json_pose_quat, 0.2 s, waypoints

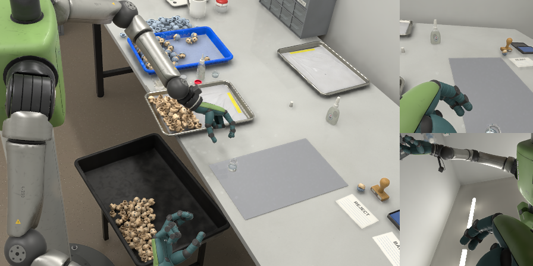R 399 -470 258, 76 21 62, -33 94 7, 46, tips 15 16 124, 23 78 126, 7 78 125, -10 40 66, -21 39 60. L 619 9 101, 19 -67 -72, -96 -27 0, 50, tips 15 -14 124, 24 -79 126, 6 -80 125, -10 -40 66, -21 -39 59. Camera 161 -1213 1233, 22 72 -65, 97 -22 8
{"right": {"position": [0.399, -0.470, 0.258], "rotation": [0.884, -0.040, 0.436, 0.165], "gripper": 0.046, "thumb": [0.015, 0.016, 0.124], "index": [0.023, 0.078, 0.126], "middle": [0.007, 0.078, 0.125], "ring": [-0.010, 0.040, 0.066], "little": [-0.021, 0.039, 0.060]}, "left": {"position": [0.619, 0.009, 0.101], "rotation": [0.225, 0.739, -0.561, 0.297], "gripper": 0.050, "thumb": [0.015, -0.014, 0.124], "index": [0.024, -0.079, 0.126], "middle": [0.006, -0.080, 0.125], "ring": [-0.010, -0.040, 0.066], "little": [-0.021, -0.039, 0.059]}}

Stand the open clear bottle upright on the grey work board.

{"right": {"gripper": 0.047, "index": [0.024, 0.077, 0.125], "middle": [0.006, 0.078, 0.125], "little": [-0.021, 0.039, 0.059]}, "left": {"position": [0.607, 0.030, 0.124], "rotation": [0.227, 0.738, -0.562, 0.296], "little": [-0.021, -0.040, 0.059]}}
